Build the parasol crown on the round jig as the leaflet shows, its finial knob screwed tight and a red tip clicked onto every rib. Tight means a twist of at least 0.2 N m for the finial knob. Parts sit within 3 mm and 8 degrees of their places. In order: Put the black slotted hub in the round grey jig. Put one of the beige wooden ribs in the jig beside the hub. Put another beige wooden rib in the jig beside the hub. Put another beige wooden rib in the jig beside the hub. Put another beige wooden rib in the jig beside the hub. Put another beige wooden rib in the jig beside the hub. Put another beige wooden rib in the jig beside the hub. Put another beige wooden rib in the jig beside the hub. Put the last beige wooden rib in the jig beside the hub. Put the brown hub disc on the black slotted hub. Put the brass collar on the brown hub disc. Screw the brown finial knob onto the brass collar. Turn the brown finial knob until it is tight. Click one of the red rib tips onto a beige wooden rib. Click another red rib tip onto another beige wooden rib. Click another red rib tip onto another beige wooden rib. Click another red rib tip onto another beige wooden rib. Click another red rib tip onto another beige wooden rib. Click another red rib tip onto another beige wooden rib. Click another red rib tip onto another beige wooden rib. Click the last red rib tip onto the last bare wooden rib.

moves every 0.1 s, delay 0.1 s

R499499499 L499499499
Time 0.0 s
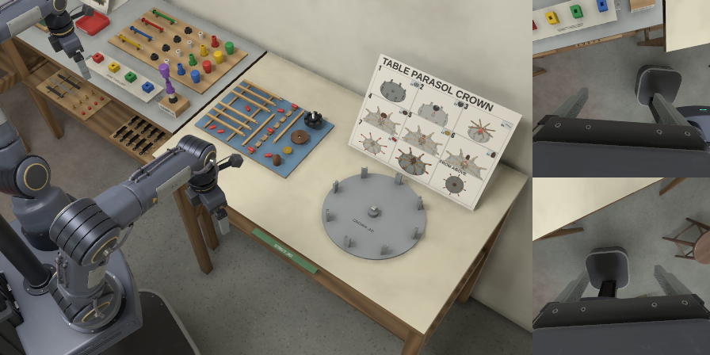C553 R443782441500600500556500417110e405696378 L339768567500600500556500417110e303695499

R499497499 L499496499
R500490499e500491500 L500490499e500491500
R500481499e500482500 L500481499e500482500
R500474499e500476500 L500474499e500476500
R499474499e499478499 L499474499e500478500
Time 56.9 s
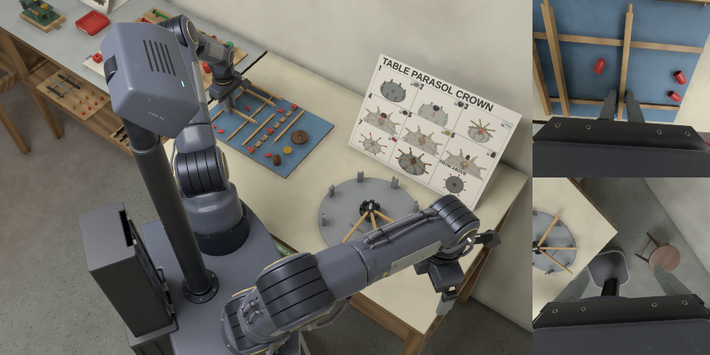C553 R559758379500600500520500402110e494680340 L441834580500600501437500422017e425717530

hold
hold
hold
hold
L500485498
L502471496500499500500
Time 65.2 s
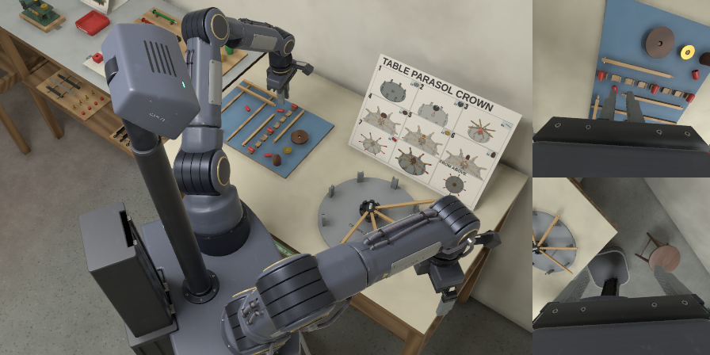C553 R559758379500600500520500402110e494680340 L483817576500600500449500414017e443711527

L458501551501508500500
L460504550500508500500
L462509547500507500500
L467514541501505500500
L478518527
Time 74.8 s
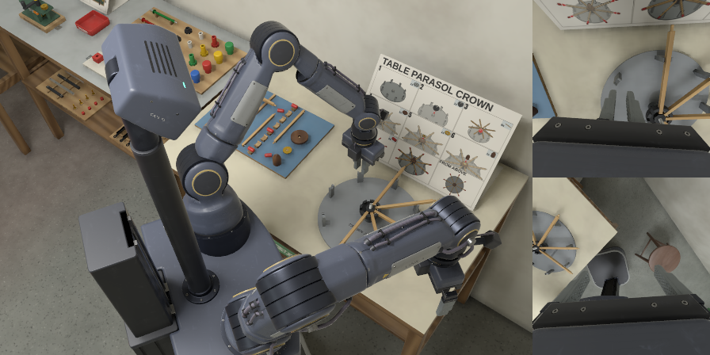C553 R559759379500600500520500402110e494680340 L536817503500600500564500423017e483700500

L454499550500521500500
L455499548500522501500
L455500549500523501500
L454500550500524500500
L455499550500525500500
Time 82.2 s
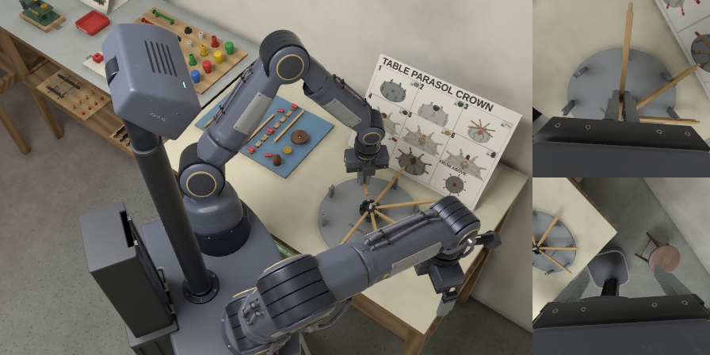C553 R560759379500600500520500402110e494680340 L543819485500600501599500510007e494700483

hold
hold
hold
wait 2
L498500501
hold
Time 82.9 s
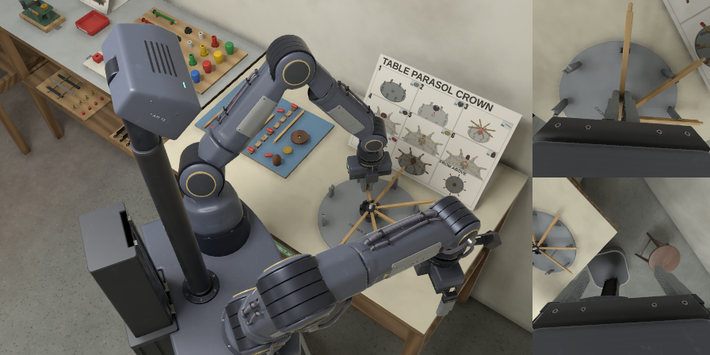C553 R560759379500600500520500402110e494680340 L543822484500600501599500510007e495701483

hold
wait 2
L499501500
L500503499500499500500
L500504499
L499504500
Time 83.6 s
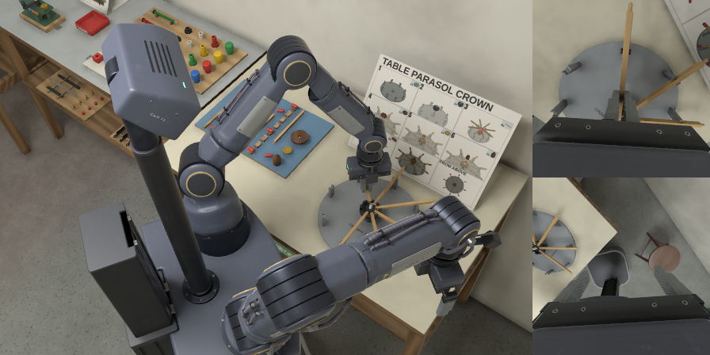C553 R560759379500600500520500402110e494680340 L543823484500600501599500511007e496702483

L498505500
L498505500
L499505500
L499504500
L499502500
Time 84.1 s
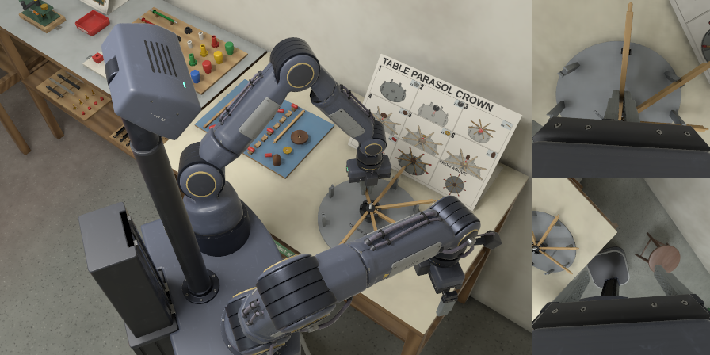C553 R560759379500600500520500402110e494680340 L543826484500600501599500511007e497703483

hold
hold
L499500500500500500515
L499500500500500500510
hold
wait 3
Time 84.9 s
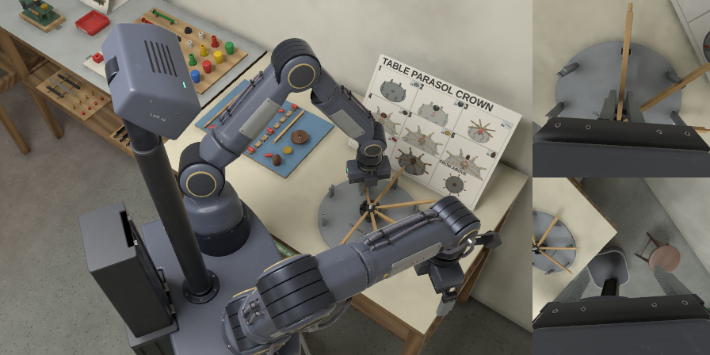C553 R560759379500600500520500402110e494680340 L543826484500600501599500511017e497703483

L498493501
L496481502
L485476510500502500500
L468480523500505500500e470483518
L455488533500508500500e464485525
L449494537500511500500
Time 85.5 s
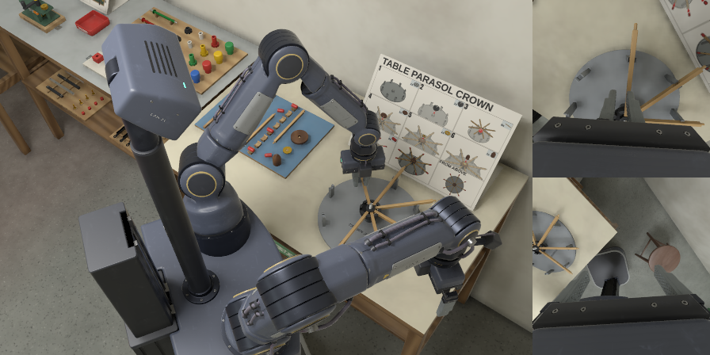C553 R560759379500600500520500402110e494680340 L535818491500600501600500507017e485696489

L447498538500513501500
L447499538500514501500
L446499539500516500500
L447499538500517500500
L447500538500517500500
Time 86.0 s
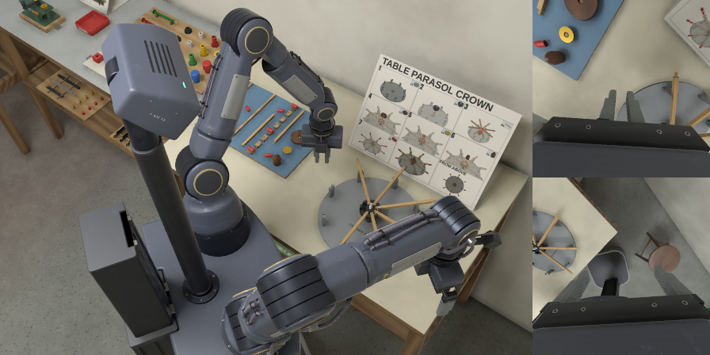C553 R559759379500600500520500402110e494680340 L508817511501600500598500481017e466692501

L446500539500517501500
L446499539500517501500
L446499538500517501500
L447501537500516500500
L447504538500514500500
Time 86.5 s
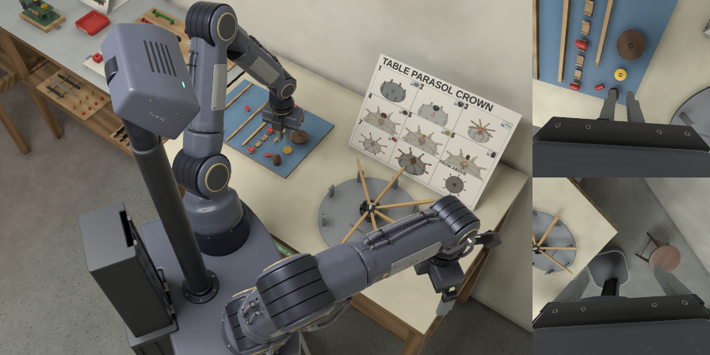C553 R559759379500600500520500402110e494680340 L482817532500600500588500453017e448691508

L451510536500512500500
L457517531501510500500
L467522523501507500500
L482523512
L492518504
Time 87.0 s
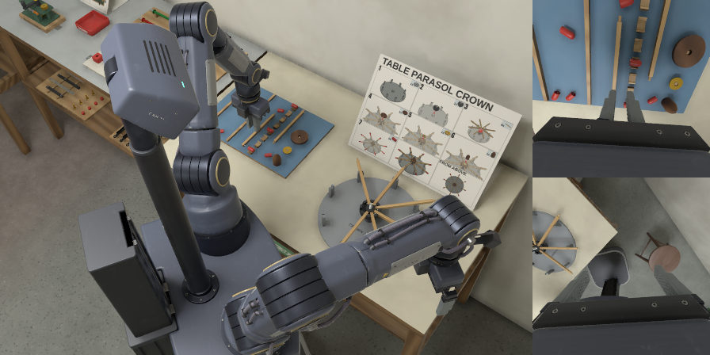C553 R559758379500600500520500402110e494680340 L461825549501600500579499438017e441699517

L497508500500501501500
hold
L500499499
hold
hold
hold
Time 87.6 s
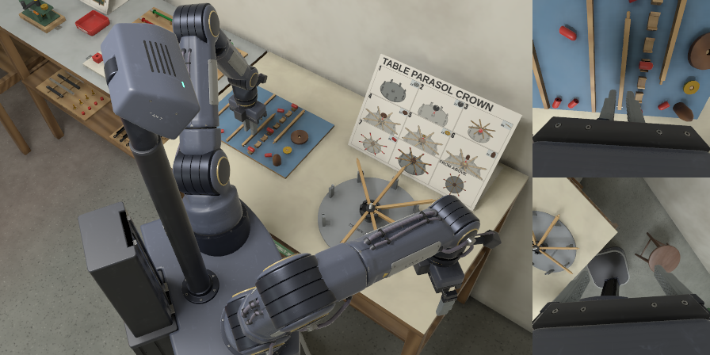C553 R559759379500600500520500402110e494680340 L460828549500600500578500438017e442700519

L500499498
hold
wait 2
L500509499
L500517500
L499518500
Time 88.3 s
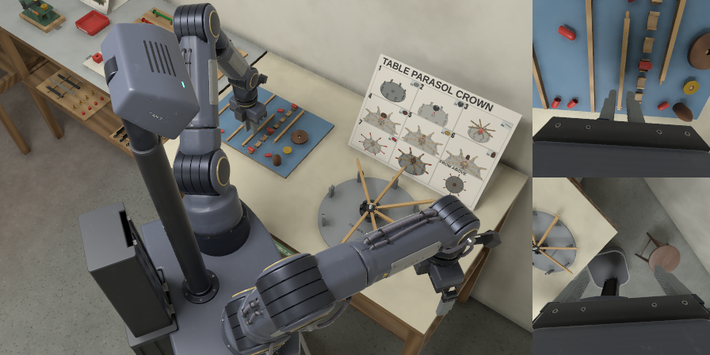C553 R559758379500600500520500402110e494680340 L460831549500600500578500438017e443703521

L499513500
L498507499
L499502499
hold
L500499499500500500483
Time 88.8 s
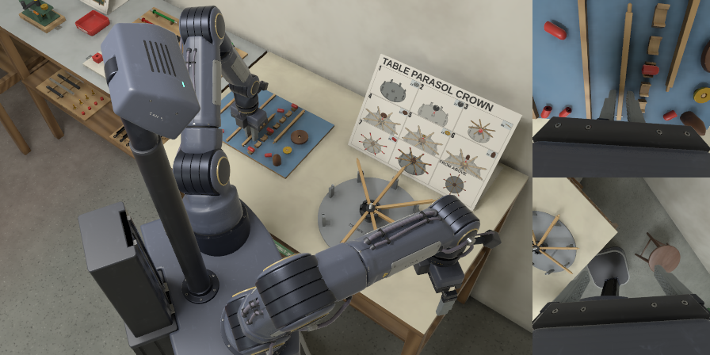C553 R559758379500600500520500402110e494680340 L460836549500600500578500438017e444705523

hold
hold
hold
hold
hold
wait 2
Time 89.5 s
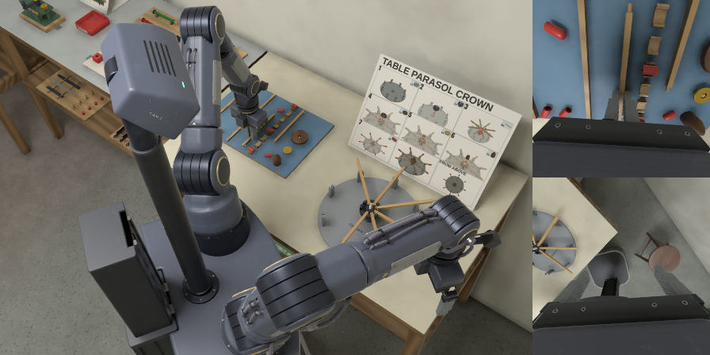C553 R559758379500600500520500402110e494680340 L460836549500600500578500438007e444705523

L500486499
L502472497501498500500
L510459489501492499500e494471473
L520455479500485500500e498469467
L532462469499479500500
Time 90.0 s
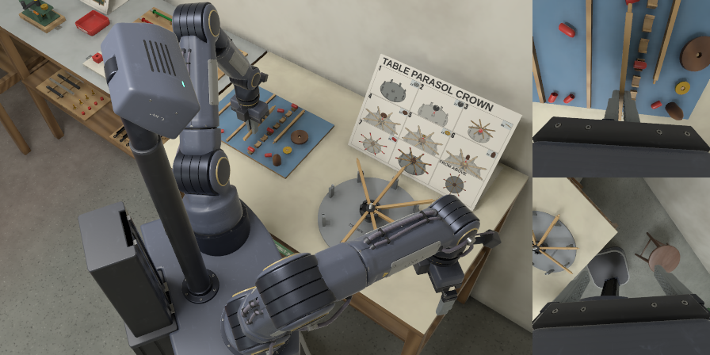C553 R559758379500600500520500402110e494680340 L464821545500600501585500447007e442695513

L541474461499475500500
L546486457500472500500
L547495457500470500500
L547499456499468499500
L547499455499467499500
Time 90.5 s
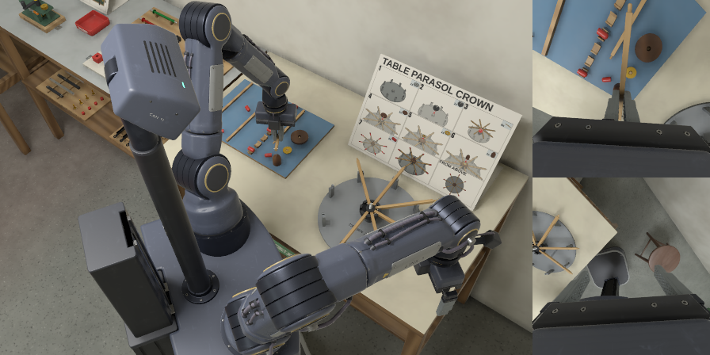C553 R560759379500600500520500402110e494680340 L487814523500600500600500494007e453688502

L547499455500466500500
L548499455500466500500
L548500456500467499500
L548500456500468499500
L548500455500471499500
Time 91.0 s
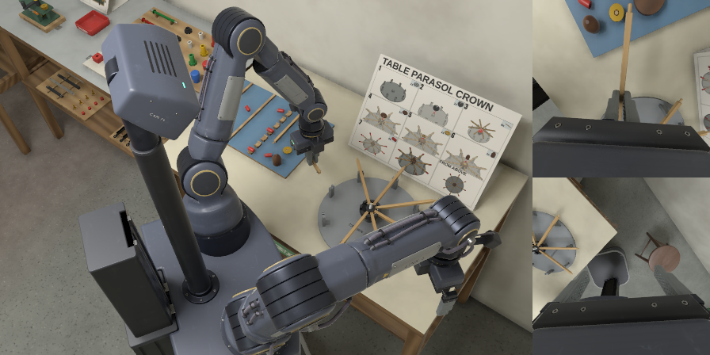C553 R560759379500600500520500402110e494680340 L512814499500600500586500551007e473688490

L546502456500474499500e536507472
L543506459500478499500
L537510465499483499500
L526515475499490499500
L514517487
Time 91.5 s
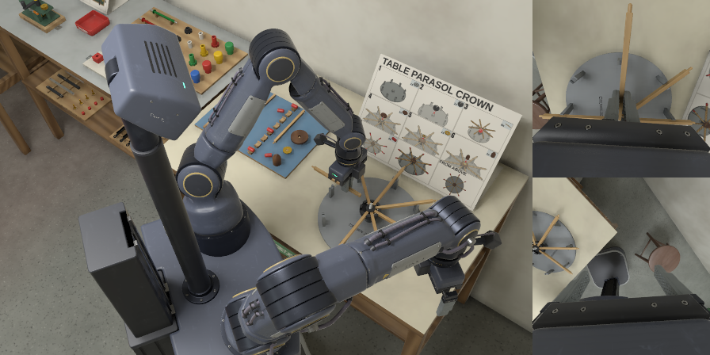C553 R560759379500600500520500402110e494680340 L531819480500600500563500578007e489694476

L505512495500499500500
L501504499
hold
hold
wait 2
L498499501
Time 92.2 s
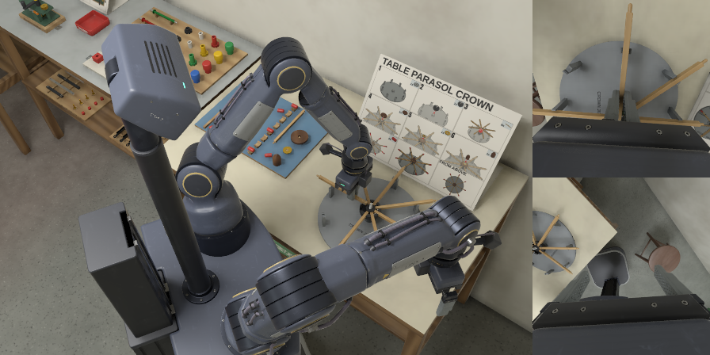C553 R560759379500600500520500402110e494680340 L533822478500600500562500578007e493696475

hold
hold
L499500500
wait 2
L499501500
L499503500
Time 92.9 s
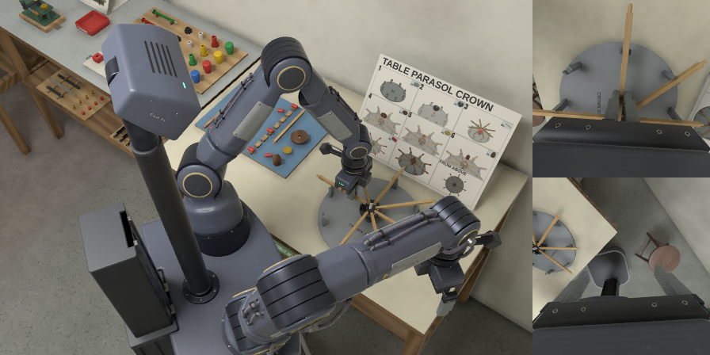C553 R560759379500600500520500402110e494680340 L533822479500600500563500578007e493696475

L499504500
L499505500
L499505500
L499505500
L499504500
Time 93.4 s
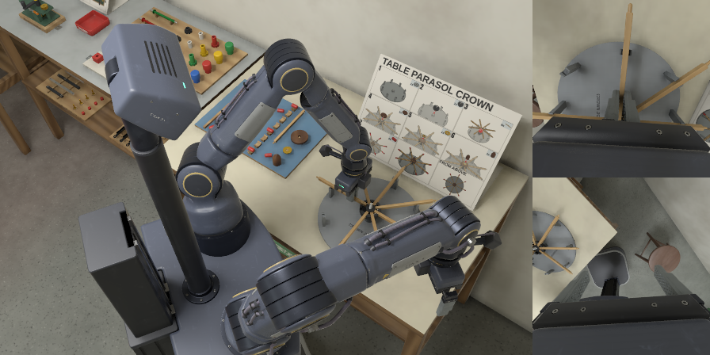C553 R560759379500600500520500402110e494680340 L533825479500600500563500578007e494698476

L499504500
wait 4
L499500500500500500515
L499500500500500500510
hold
hold
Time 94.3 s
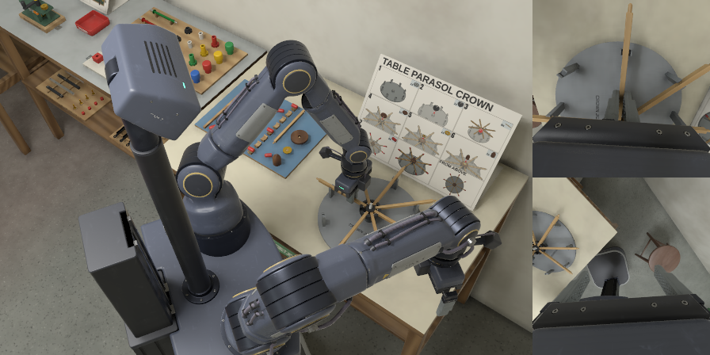C553 R560759379500600500520500402110e494680340 L533826479500600500563500578007e495698476

hold
hold
L499493502
L497481505
L491476517500504499500
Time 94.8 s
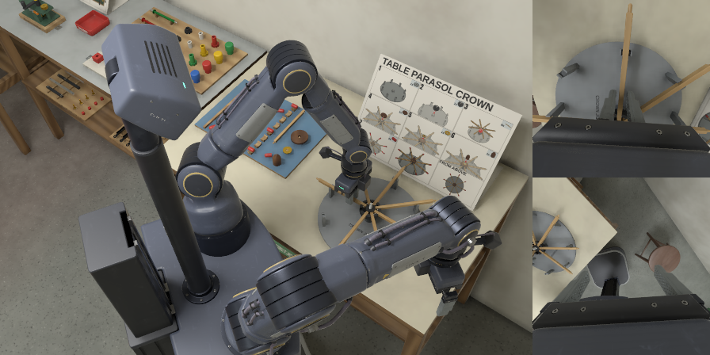C553 R560759379500600500520500402110e494680340 L533824479500600500562500578017e493696476

L482481536500512499500
L474489552500520500500
L472495558500526501500
L471497560500531501500
L471499560500535500500e469506542
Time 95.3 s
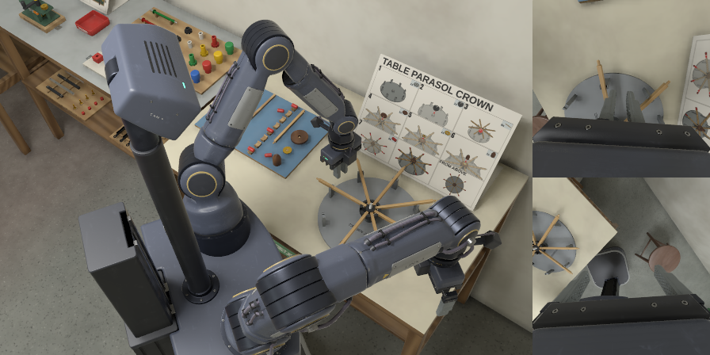C553 R560759379500600500520500402110e494680340 L523817501500600500583500555017e479694493

L470499560500537500500e468508539
L471499559501538500500e471509533
L471499559501538500500
L472500559500538500500
L471501559500536500500
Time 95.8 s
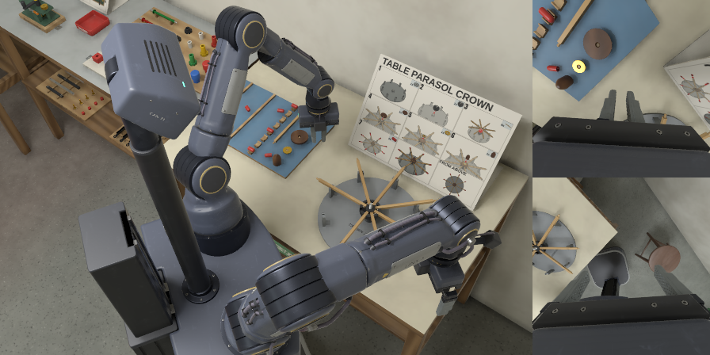C553 R559759379500600500520500402110e494680340 L509817533500600500600500492017e464698511

L471503558500534500500
L473509555501529500500
L476517550501524500500
L483522536500517500500
L490523519500509500500
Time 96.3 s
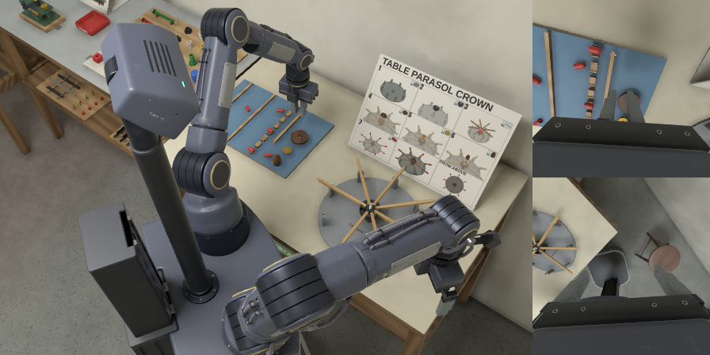C553 R559758379500600500520500402110e494680340 L497822562500600500582500443017e457710524

L495519508
L498509501501501500500
hold
hold
L500499499
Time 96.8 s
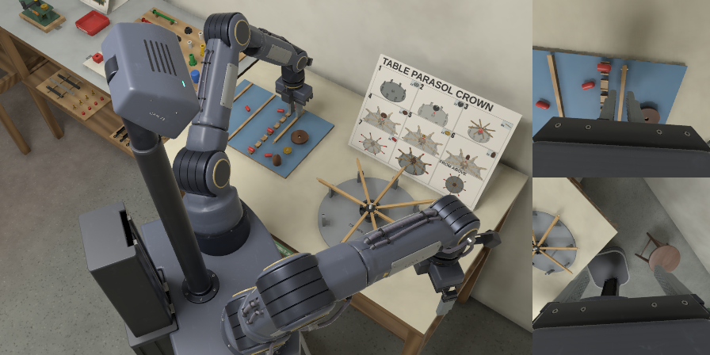C553 R559758379500600500520500402110e494680340 L495828566500600500579500439017e457713527

hold
hold
L501499498
hold
hold
hold
